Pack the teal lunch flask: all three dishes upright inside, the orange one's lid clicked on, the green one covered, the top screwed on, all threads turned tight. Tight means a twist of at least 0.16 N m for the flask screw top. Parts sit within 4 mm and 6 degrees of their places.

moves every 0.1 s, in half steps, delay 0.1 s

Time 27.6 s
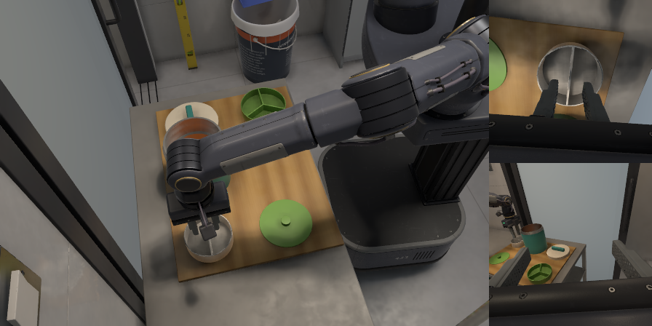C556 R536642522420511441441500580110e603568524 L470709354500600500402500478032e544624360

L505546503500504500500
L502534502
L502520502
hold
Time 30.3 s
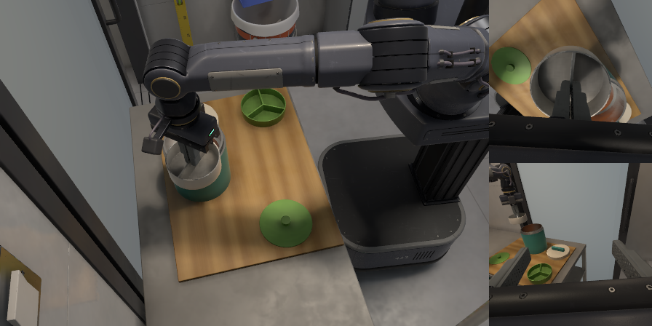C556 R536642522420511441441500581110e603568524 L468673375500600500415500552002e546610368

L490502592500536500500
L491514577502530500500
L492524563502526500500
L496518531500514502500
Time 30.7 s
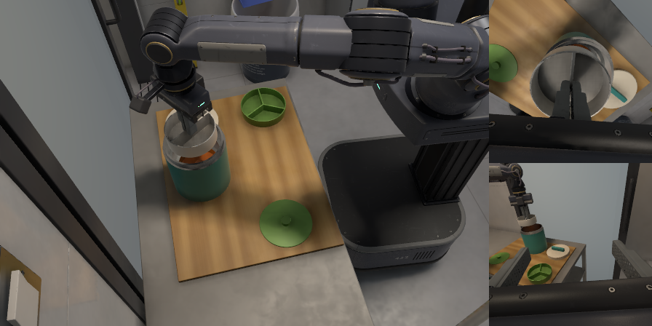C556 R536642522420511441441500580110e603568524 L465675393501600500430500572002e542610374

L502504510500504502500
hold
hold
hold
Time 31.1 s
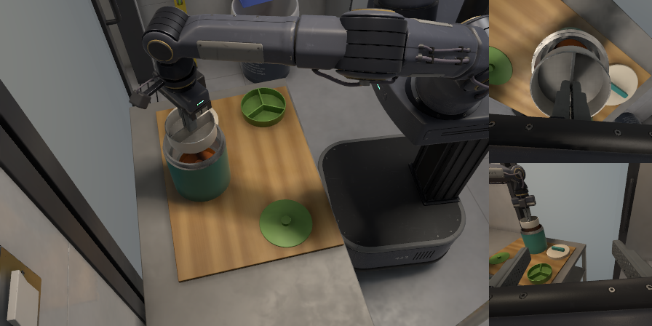C556 R536642522420511441441500580110e603568524 L465677395500600500433500575002e541611375

hold
hold
L502498498
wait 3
L502526500
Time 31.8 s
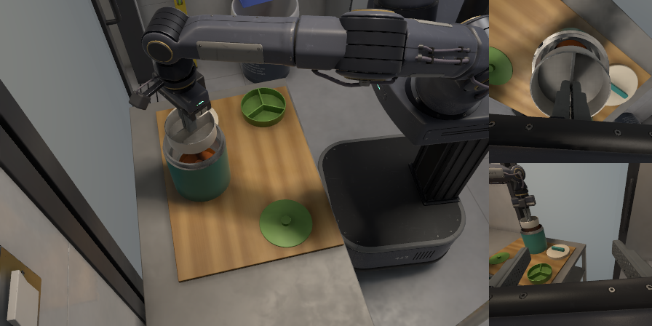C556 R536642522420511441441500580110e603568524 L465677395500600500433500574002e541611375

L502554500
L502566500
L502560500
L502546500
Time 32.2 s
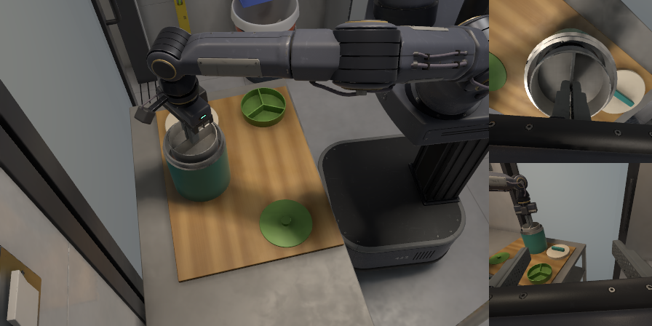C556 R536642522420511441441500580110e603568524 L465688395500600500433500574002e539614374

L502536500
L502536502
L502540502
L502536500
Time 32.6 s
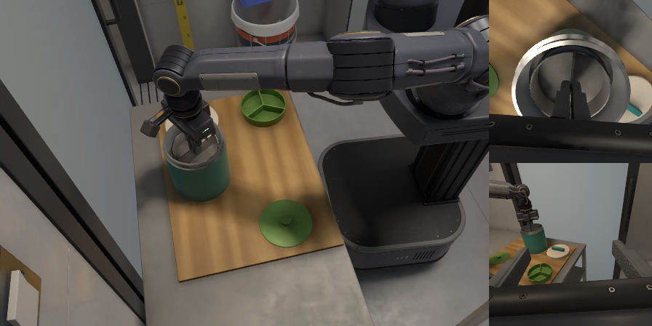C556 R536642522420511441441500580110e603568524 L465698395500600500433500575002e538619373

L502530500
L502516500
hold
hold
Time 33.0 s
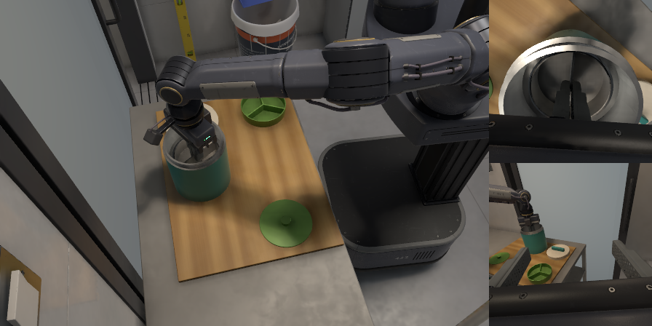C556 R536642522420511441441500580110e603568524 L465702395500600500433500574002e537621372

L502500500500500500522
hold
hold
hold
hold
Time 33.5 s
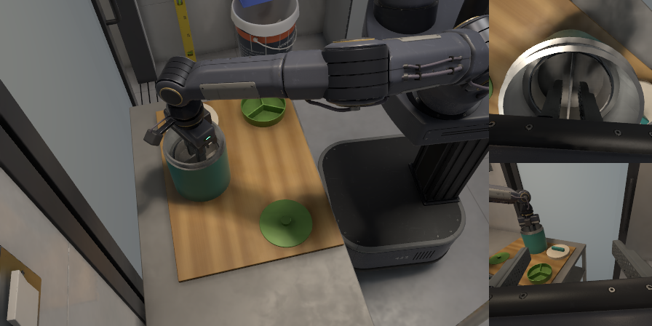C556 R536643522420511441441500580110e603568524 L465703395500600500433500574024e537621372

hold
L502478500498500502500
L502446500497500505500
L506420507493500507500
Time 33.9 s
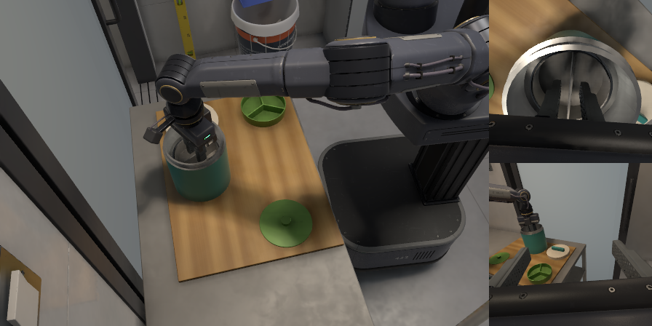C556 R536642522420511441441500580110e603568524 L465700395499600500433500574024e537620372

L514412518490500510500
L525424534486500513500
L539450549487500515500
L549484561487500515500
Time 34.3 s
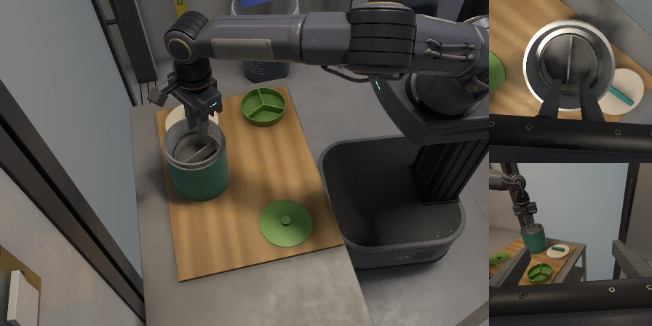C556 R536642522420511441441500580110e603568524 L469684400491599492433500574024e543608374

L555514568486500513500
L556534572486500513500
L553544571487500515500
L552548567487500515500
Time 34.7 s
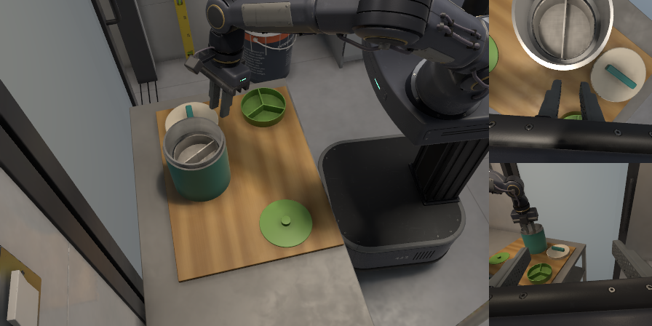C556 R536642522420511441441500580110e603568524 L480687415480596482433500574024e547599380

L552550565489500515500
L550550565489500515500
L552552567487500515500
L552552567487500515500
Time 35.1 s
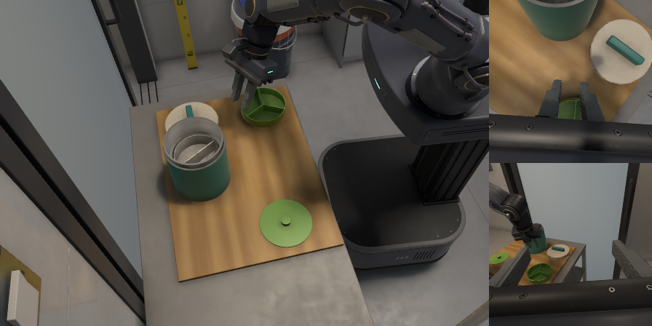C556 R536642522420511441441500581110e603568524 L490699429469591473433500575024e544597391

L550550563487500515500
L546548556489500515500
L535542542492498512500
L522530526495498507500
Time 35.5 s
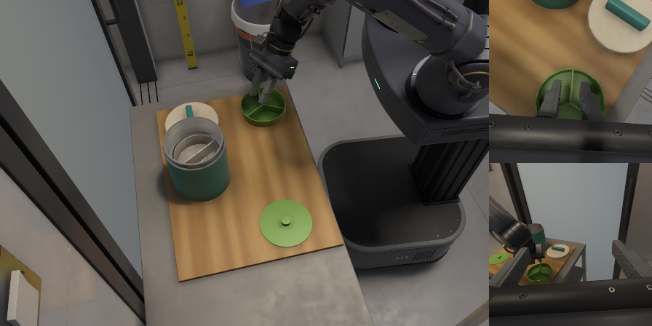C556 R536643523420511441441500581110e603568524 L501710443459584464433500575024e537602413

L510514510
hold
L502498498
hold
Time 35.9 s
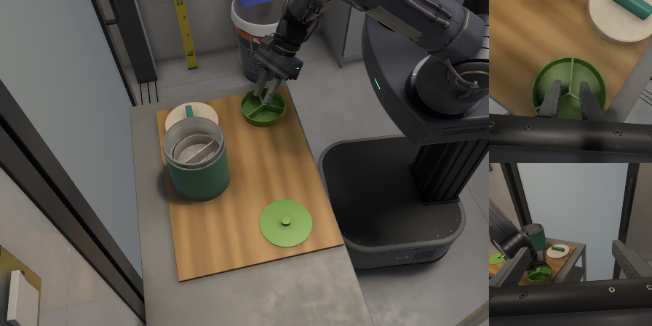C556 R536643523420511441441500580110e603568524 L502712444458583463433500574024e536604416

L497508496500502500500
L494528491
L492538489500502500500
L492536489
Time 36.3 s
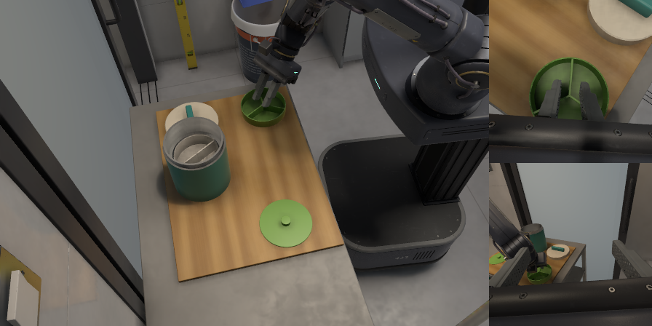C556 R536643523420511441441500581110e603568524 L501716443458583463434500575024e535606416

L494524493
L497512496
L500502498
hold
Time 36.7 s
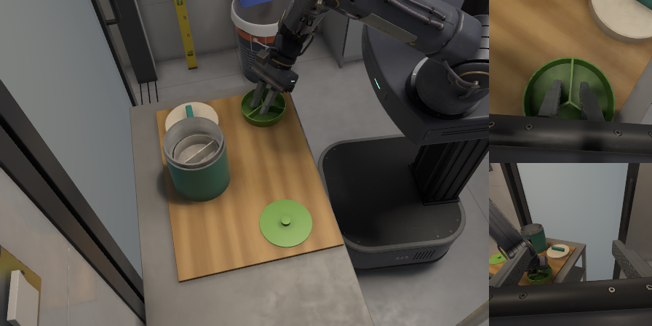C556 R536643523420511441441500580110e603568524 L499721442458583464434500575024e532610417

hold
L502498500500500500476
hold
hold
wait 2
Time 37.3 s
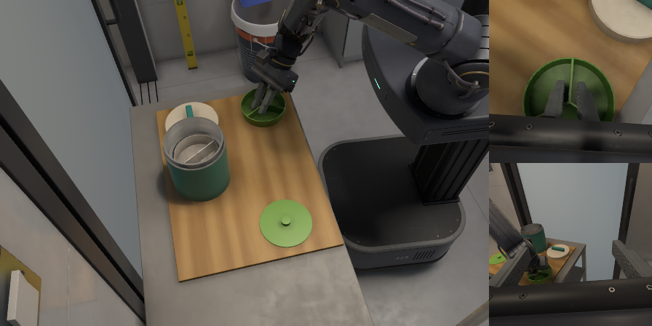C556 R536643523420511441441500580110e603568524 L499721442458583464434500575003e532610417

hold
L502478498
L501442496500502500500
L496410491
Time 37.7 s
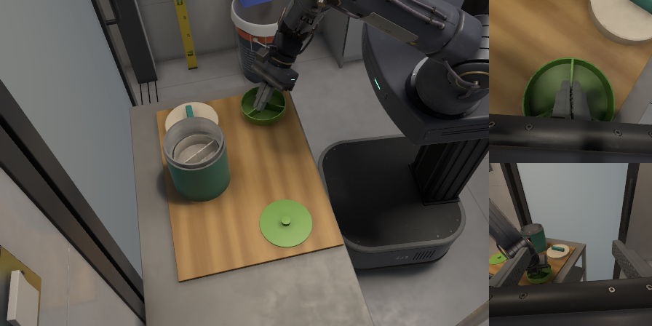C556 R536643523420511441441500580110e603568524 L499718442458583464434500575002e533609417

L488394482500502500500
L478392470500504500500
L469400455
L458416443500502500500
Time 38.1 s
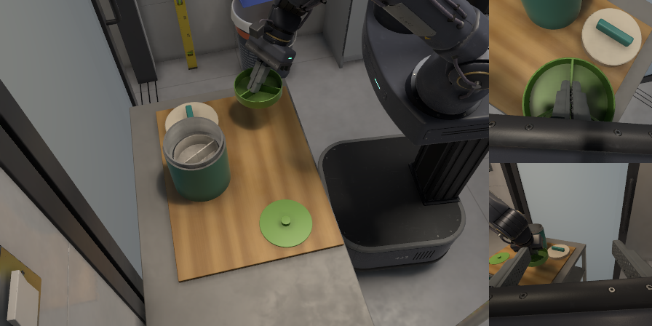C556 R536643523420511441441500580110e603568524 L495693436457583465436500577002e545593404

L450428433500504500500
L443442422
L438456415500504500500
L435470411
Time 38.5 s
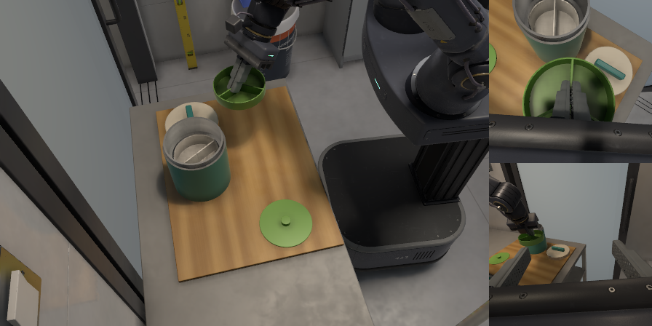C556 R536643523420511441441500580110e603568524 L484682423457584466438500578002e551589395

L435480409498504502500
L438488417
L447494429500502502500
L466498452500502500500
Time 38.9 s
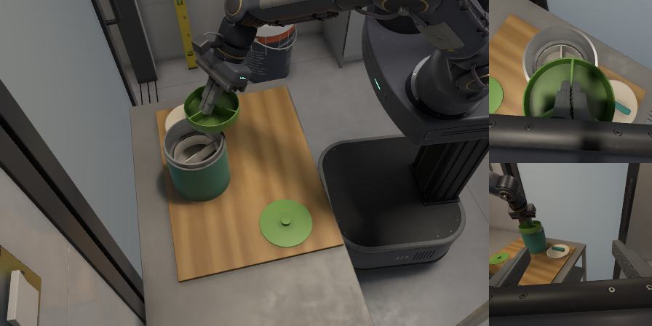C556 R536642522420511441441500580110e603568524 L470678404456583467440500580002e553590386

L485498475
hold
hold
hold
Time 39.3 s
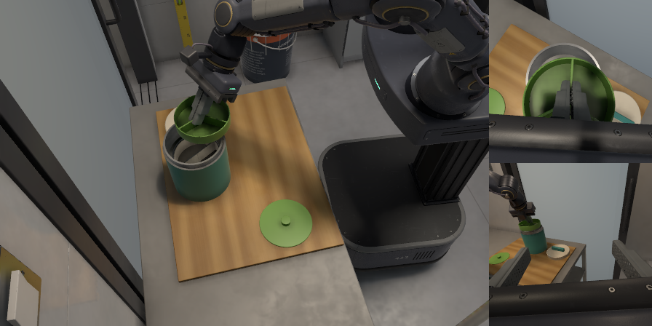C556 R536642522420511441441500580110e603568524 L467678400456583467440500580002e552592384

hold
L488500480
L472504463
L472512461
L482518473e487520484
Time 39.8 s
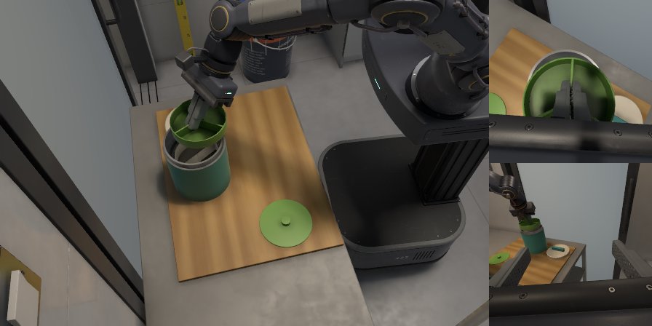C556 R536642522420511441441500580110e603568524 L464679396456583467440500580002e551594382

L493528485
L499534496
L502544502
L502546500
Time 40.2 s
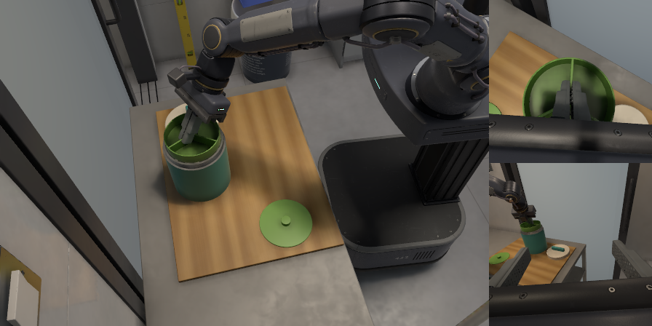C556 R536642522420511441441500580110e603568524 L461685392456583467440500580002e548598380

L502542500
L502534500
L502518502
hold
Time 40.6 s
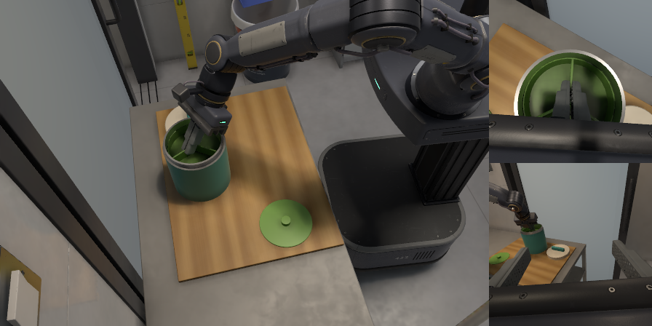C556 R536642522420511441441500580110e603568524 L461694392456583467440500580002e544601381

hold
hold
L502500500500500500536
hold
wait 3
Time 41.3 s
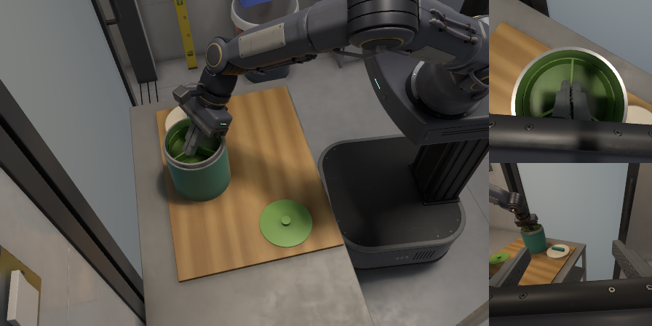C556 R536642522420511441441500580110e603568524 L461695392456583467440500580004e544601381

hold
hold
hold
L504480497
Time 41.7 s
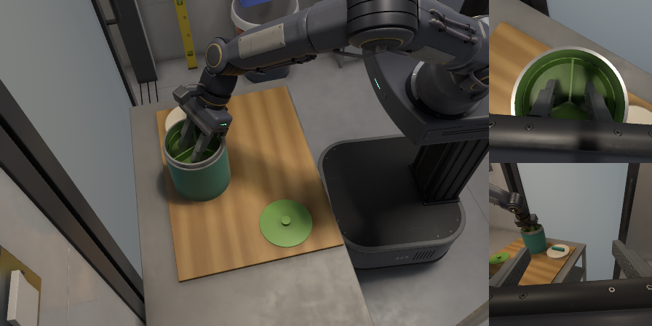C556 R536642522420511441441500580110e603568524 L461695392456583467440500580038e544602381

L509450496500496500500
L528436486500492500500
L556444472500490500500
L579464457500488500500
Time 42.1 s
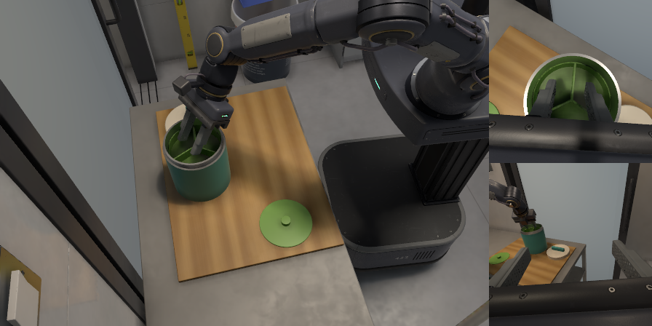C556 R536643522420511441441500580110e603568524 L465685390457583465438500578038e552594379

L592484451500486500500
L598500448500486500500
L599510447500486500500
L598518450500484500500
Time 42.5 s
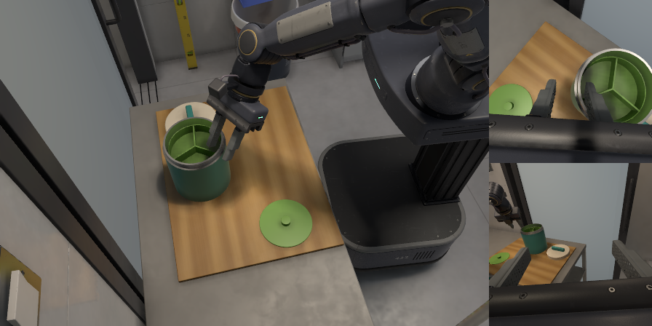C556 R536642522420511441441500580110e603568524 L484683380460583461430500572038e566586376

L594528450500484498500
L590544453502484498500
L581558457502486500500
L567574466500486500500
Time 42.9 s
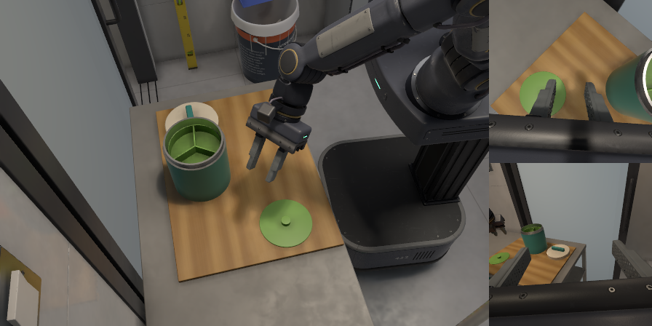C556 R536642522420511441441500580110e603568524 L502689371464583458423500564038e572583374

L550590476500486498500
L531588483500488500500e442552475
L518578490500490500500e444556477
L508552498500492500500
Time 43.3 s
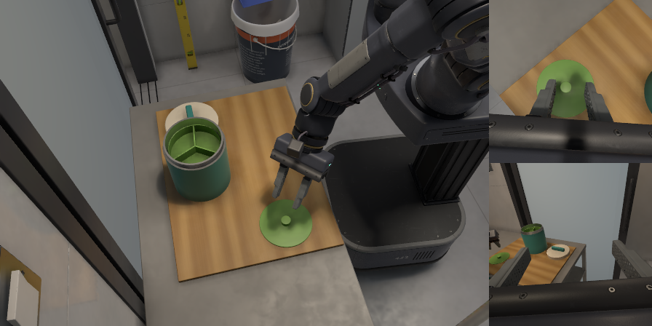C556 R536643522420511441441500580110e603568524 L513709364469583454417500556038e561593369

L502524502
hold
hold
L499518494
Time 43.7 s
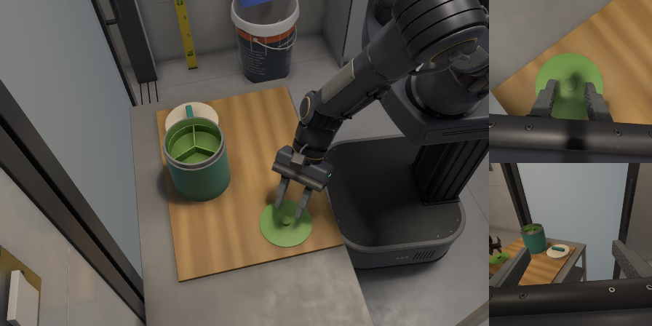C556 R536642522420511441441500580110e603568524 L513714364471583453416500554038e559596368

L496536489
L493542487
L494534489
L499518494
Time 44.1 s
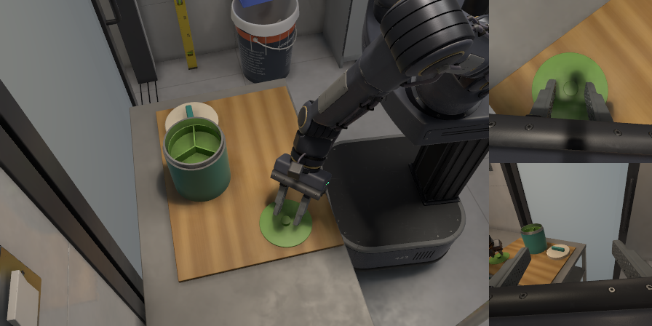C556 R536642522420511441441500580110e603568524 L512720362471584454416500554038e555601367

hold
hold
hold
L500498500500500500462
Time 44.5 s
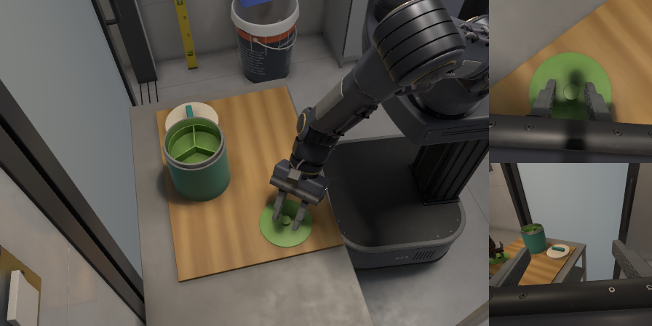C556 R536642522420511441441500581110e603568524 L512722362471584454416500554038e553603366

hold
hold
hold
hold
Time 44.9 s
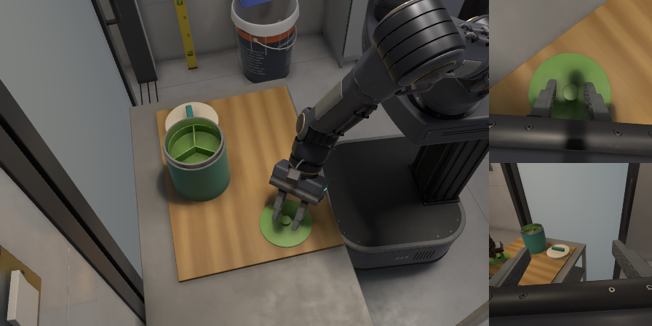C556 R536642522420511441441500580110e603568524 L512722362471584454416500554029e553603366

hold
L502494502
L500464502500504500500
L497428505500508500500
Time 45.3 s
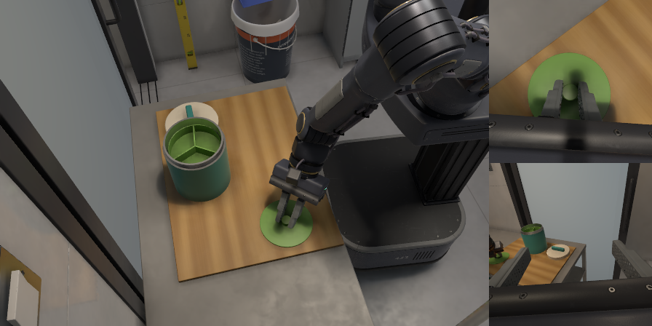C556 R536643522420511441441500580110e603568524 L512722362471584454416500554020e554602366

L491402508500512500500
L484396513500516500500
L471400520500516500500
L459402529500516500500
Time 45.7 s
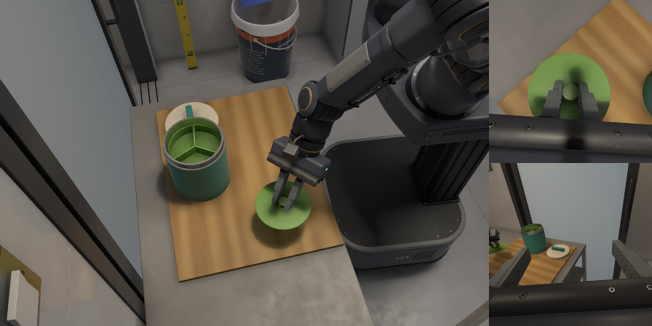C556 R536642522420511441441500581110e603568524 L508699364466584457422500563020e570586372

L449416539500516500500
L436428546500516500500
L423444552500516500500
L420462557500516500500
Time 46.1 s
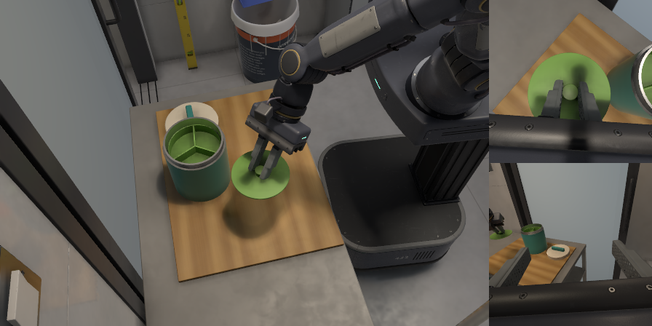C556 R536642522420511441441500580110e603568524 L496684372462584461429500571020e574582375

L417476562498516502500
L417486562500516502500
L425494554500514502500
L441498543500510502500
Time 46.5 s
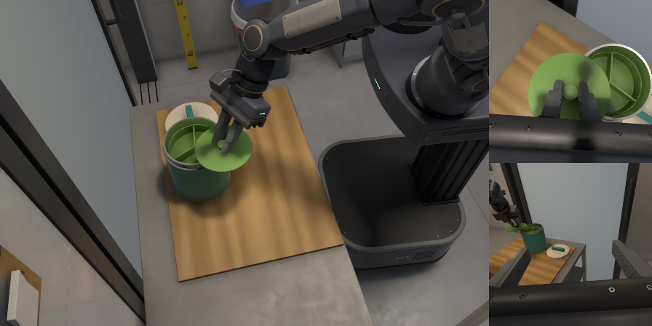C556 R536643522420511441441500581110e603568524 L478680385457584466438500578020e564586378

L468500523
hold
L502498500
hold
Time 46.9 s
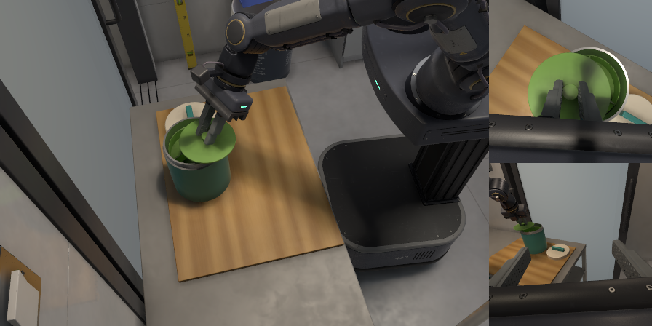C556 R536642522420511441441500580110e603568524 L472680390456583467440500580020e558589380

L498498502
L480500510
L461502520
L462512522
